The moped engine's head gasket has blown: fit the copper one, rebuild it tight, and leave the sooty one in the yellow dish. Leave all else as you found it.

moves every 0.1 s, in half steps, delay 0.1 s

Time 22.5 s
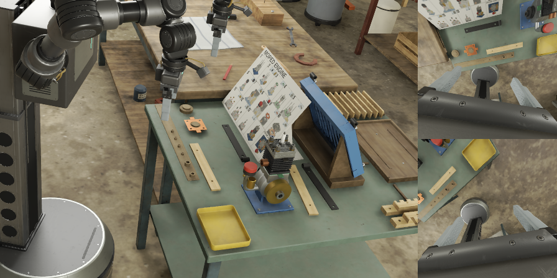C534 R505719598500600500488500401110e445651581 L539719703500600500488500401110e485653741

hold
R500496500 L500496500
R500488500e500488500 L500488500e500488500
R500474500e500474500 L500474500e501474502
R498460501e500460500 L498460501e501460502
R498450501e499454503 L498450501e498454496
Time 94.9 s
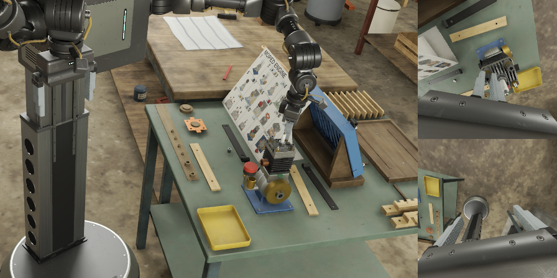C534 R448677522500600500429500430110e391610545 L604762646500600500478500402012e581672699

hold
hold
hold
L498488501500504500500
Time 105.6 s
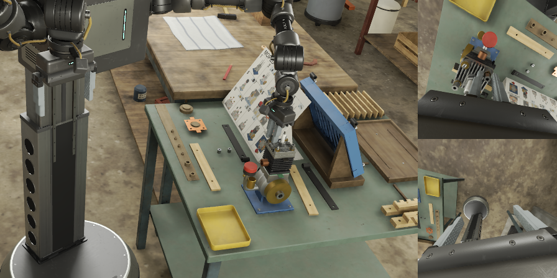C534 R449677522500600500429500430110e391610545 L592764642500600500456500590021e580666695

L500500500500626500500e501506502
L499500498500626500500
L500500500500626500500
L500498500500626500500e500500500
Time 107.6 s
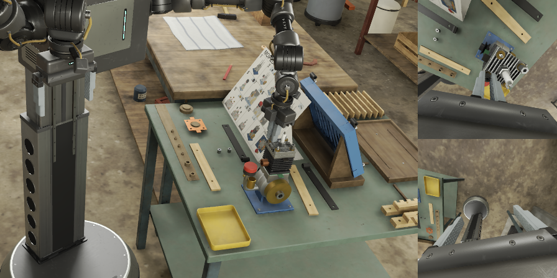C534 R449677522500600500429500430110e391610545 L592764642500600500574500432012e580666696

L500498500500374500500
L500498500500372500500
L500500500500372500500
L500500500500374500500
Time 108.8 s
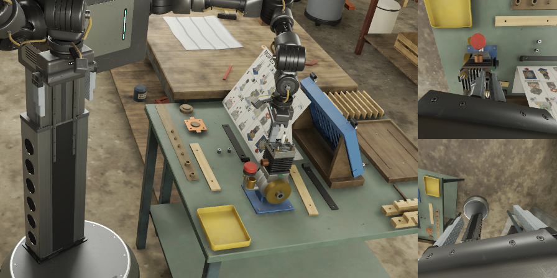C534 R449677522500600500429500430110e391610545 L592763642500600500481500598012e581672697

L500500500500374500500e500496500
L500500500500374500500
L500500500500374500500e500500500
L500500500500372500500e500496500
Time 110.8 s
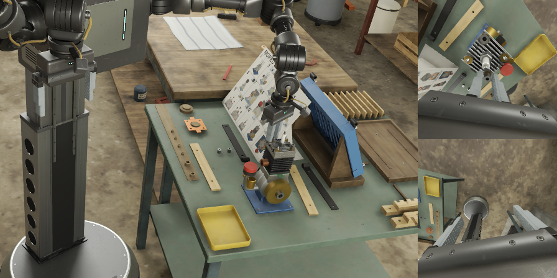C534 R449677522500600500429500430110e391610545 L591763642500600500425500434021e581672698

L500498500500626500500
L500500500500626500500e498482496
L500500500500626500500
L500500500500626500500
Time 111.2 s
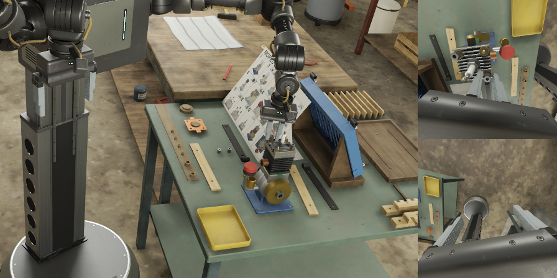C534 R449677522500600500429500430110e391610545 L592763642500600500401500514021e580669697

L500498500500626500500e497480495
L500500500500626500500e499492498
L500500500500626500500
L500500500500626500500
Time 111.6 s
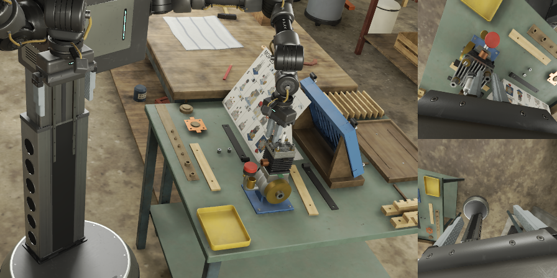C534 R449677522500600500429500430110e391610545 L591763642500600500447500585021e580665695

L500498500500626500500e500500500
L498500501500626500500
L499502503500628500500e501506502
L500500500498628501500
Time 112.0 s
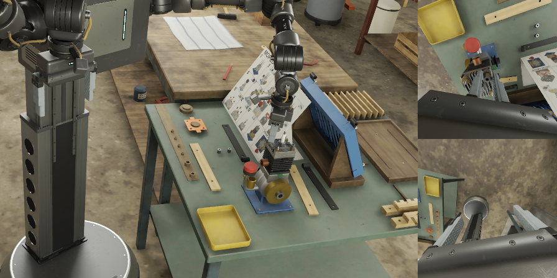C534 R449677522500600500429500430110e391610545 L591763643500600500531500595021e580666695

L500500500500626500500e501504502
L500498500500626500500
L500500500500626500500
L500498500500628500500e500502500
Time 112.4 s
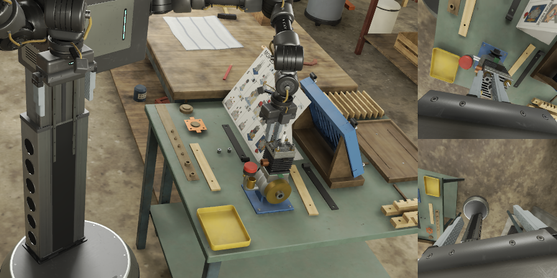C534 R449677522500600500429500430110e391610545 L592763643500600500593500538021e580666695

L500500500500626500500
L501500502500626500500e501506502
L500500500500626500500
L500500500500628500500
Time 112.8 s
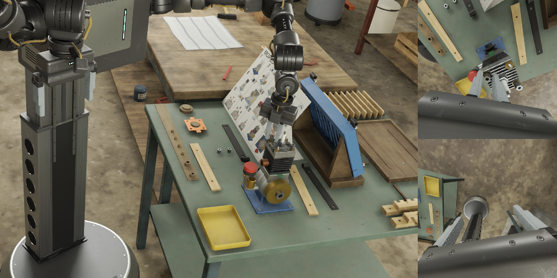C534 R449677522500600500429500430110e391610545 L592763642500600500589500454021e580665695

L500500500500620500479
L498498501500578500500
hold
L500500500500506500500
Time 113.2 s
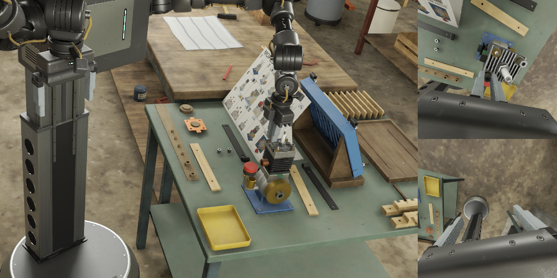C534 R449677522500600500429500430110e391610545 L592763642501600500540500408013e580664695

L500500500500492500500
L500500500500452500500
L500500500500406500500
L500500500500380500500
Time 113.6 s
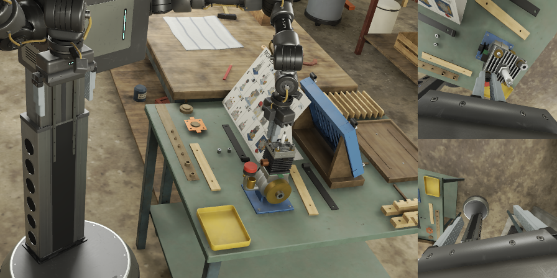C534 R449677522500600500429500430110e391610545 L592763642500600500558500418012e580664695

L500500500500374500500
L500500500500374500500
L500500500500374500500
L500500500500374500500
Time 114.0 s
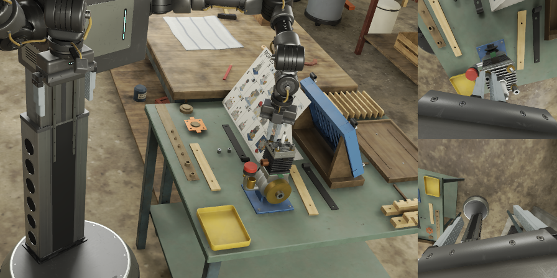C534 R449677522500600500429500430110e391610545 L592763642500600500600500491012e580668696

L500500500500374500500e502510508
L500500500500374500500
L500500500500374500500e500502500
L500500500500374500500e500500500
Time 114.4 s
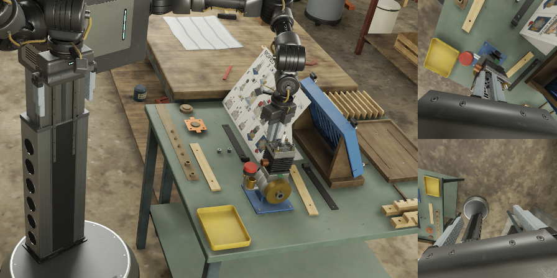C534 R449677522500600500429500430110e391610545 L592763642500600500571500570012e581671697

L500500500500374500500
L500500500500374500500e499494498
L500500500500372500500
L500500500500374500500
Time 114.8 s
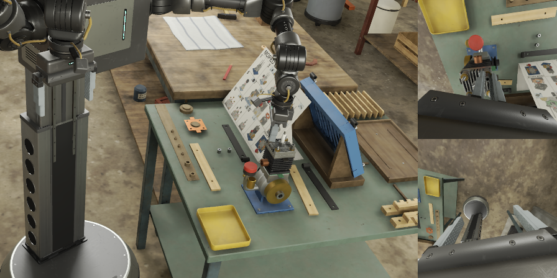C534 R449677522500600500429500430110e391610545 L592763642500600500492500600012e581671697

L500500500500374500500e500498500
L500500500500374500500
L500500500500374500500e500500500
L500500500500372500500e499496498
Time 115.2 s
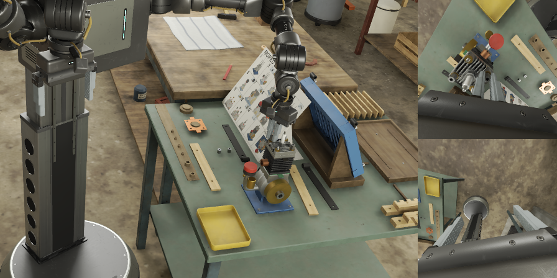C534 R449677522500600500429500430110e391610545 L592763642500600500419500558012e581671698

L500500500500372500500
L500500500500374500500e500500500
L500500500500376500500e500496500
L500500500500374500500
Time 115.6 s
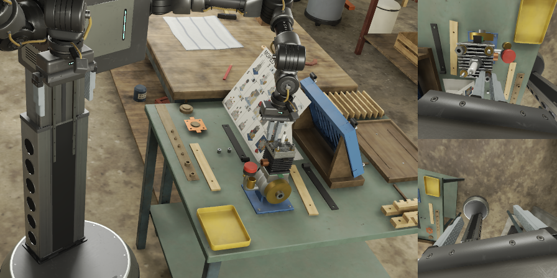C534 R449677522500600500429500430110e391610545 L592763642500600500403500475012e581672698

L500500500500380500510
L500500500500420500509
L500500500500466500500
hold
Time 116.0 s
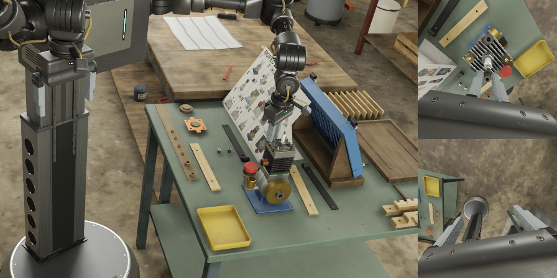C534 R449677522500600500429500430110e391610545 L592763642501600500440500420021e581673698

L498498501500508500500
L500498500500550500500e499486498
L500500500500594500500
L500500500500620500500
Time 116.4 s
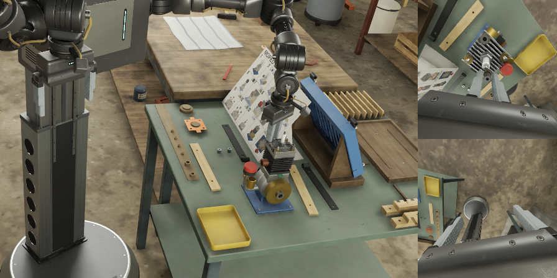C534 R449677522500600500429500430110e391610545 L592763642500600500425500434021e581672698

L500500500500624500500
L500500500500626500500e497478490
L500500500500628500500
L500498500500628500500
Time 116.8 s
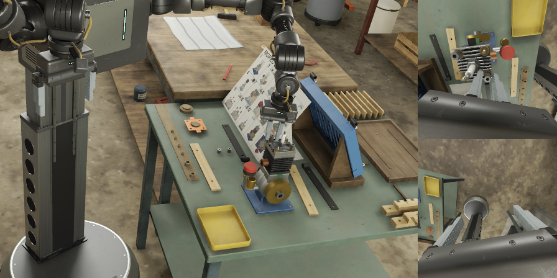C534 R449677522500600500429500430110e391610545 L592763642500600500401500514021e580669697

L498500501500626500500
L500498500500626500500
L501500502500626500500
L500500500500626500500
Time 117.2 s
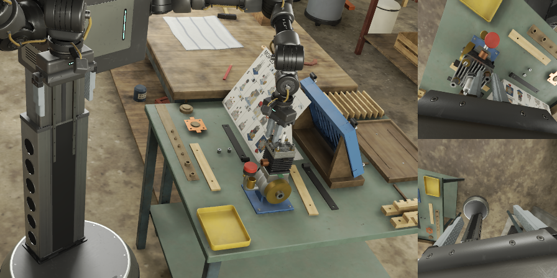C534 R449677522500600500429500430110e391610545 L592763642500600500447500585021e580666696

L500500500500626500500e501504502
L498500501500626500500
L499500503500626500500
L500498500500628500500e500500500
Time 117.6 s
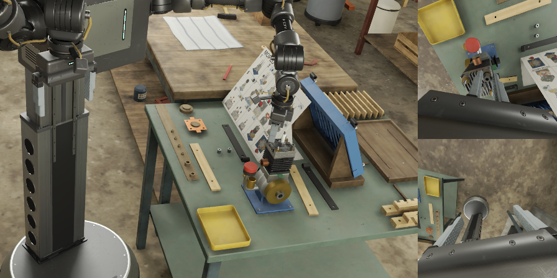C534 R449677522500600500429500430110e391610545 L592763643500600500541500591021e580665695

L500498500500628500500
L500500500500626500500e501506502
L500500500498626501500
L500502500498626501500
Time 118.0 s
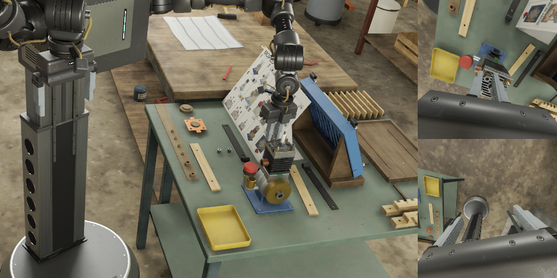C534 R449677522500600500429500430110e391610545 L592763642500600501593500538021e580665695

L500500500500626500500e501502502
L500500500500628500500
L498500501500628500500e501506502
L500498500500626500500
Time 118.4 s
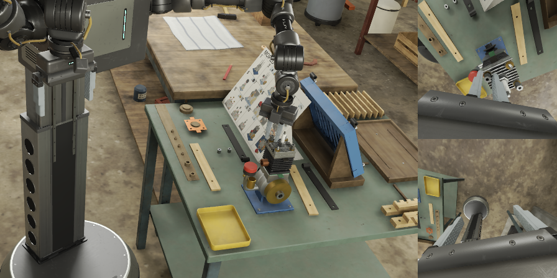C534 R449677522500600500429500430110e391610545 L592763643500600500588500453021e580666695

L500498500500618500479
L500498500500578500500
hold
L500500500500506500500
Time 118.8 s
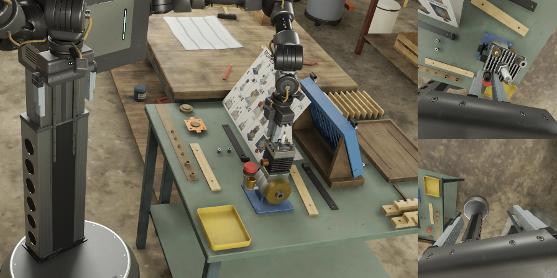C534 R449677522500600500429500430110e391610545 L592763642500600500540500408014e580664695

hold
hold
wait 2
L500500500500452500500
L500500500500404500500
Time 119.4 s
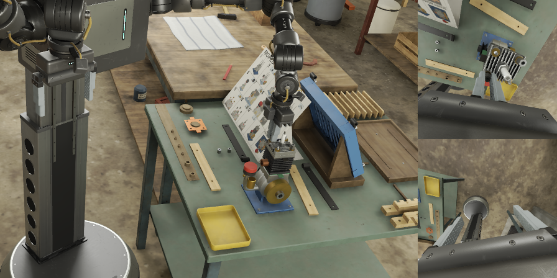C534 R449677522500600500429500430110e391610545 L592763642500600500541500409012e580664695

L500500500500376500500
L500500500500374500500
L500500500500372500500
L500500500500374500500
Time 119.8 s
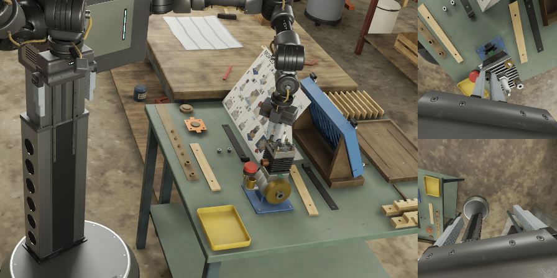C534 R449677522500600500429500430110e391610545 L592763642500600500595500470012e580668696

L500500500500374500500
L500500500500372500500e501510502
L500500500500374500500e499494498
L500500500500374500500
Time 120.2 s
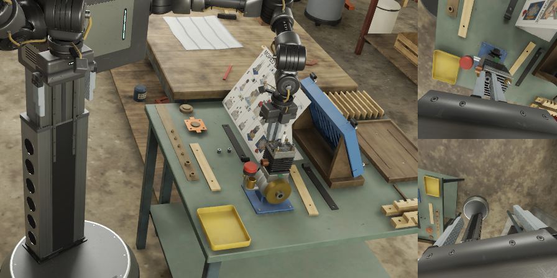C534 R449677522500600500429500430110e391610545 L592763642500600500585500553012e581671697

L500500500500372500500e500506500
L500500500500372500500e500498500
L500500500500374500500
L500500500500374500500e499498498
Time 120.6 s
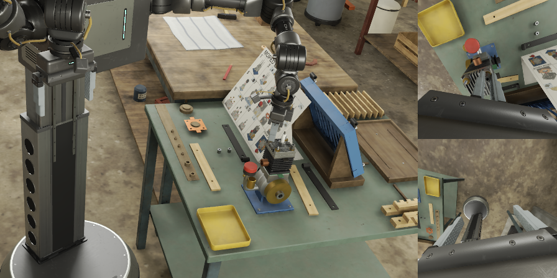C534 R449677522500600500429500430110e391610545 L592763642500600500513500599012e581671697

L500500500500374500500e499494498
L500500500500374500500
L500500500500374500500e500502500
L500500500500372500500e500498500
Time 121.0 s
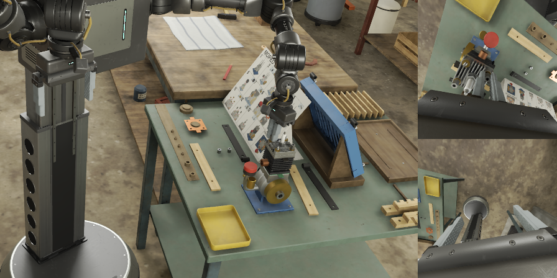C534 R449677522500600500429500430110e391610545 L592763642500600500433500574012e581671698

L500500500500372500500
L500500500500374500500e500500500
L500500500500374500500e500498500
L500500500500374500500
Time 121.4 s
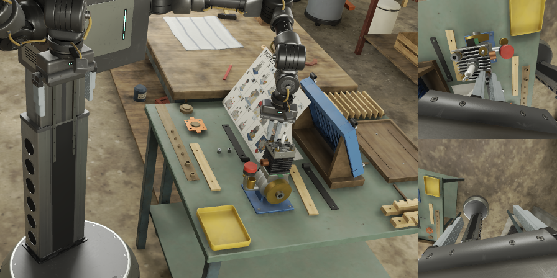C534 R449677522500600500429500430110e391610545 L592763642500600500400500496012e581671698

L500500500500372500500e500500500
L500500500500380500510e500496500
L500500500500424500509
L500500500500468500500
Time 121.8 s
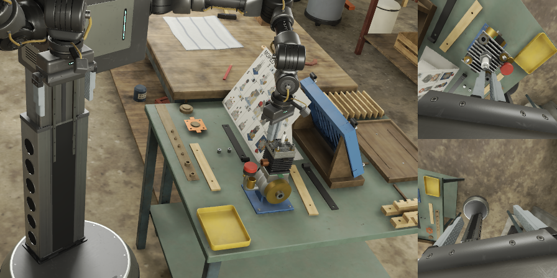C534 R449677522500600500429500430110e391610545 L592763642500600500435500424012e581671697

hold
L500500500500508500500
L500500500500548500500
L500500500500594500500e498482496
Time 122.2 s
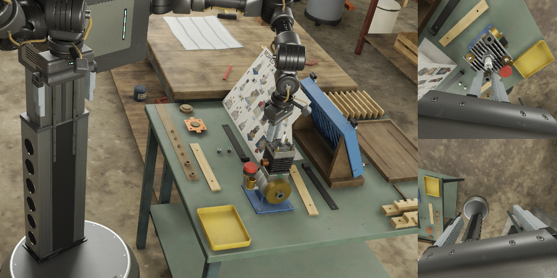C534 R449677522500600500429500430110e391610545 L592763642500600500437500423021e581671697

L498498501500620500500
L498498501500626500500
L500500500500626500500
L500500500500626500500e497482490
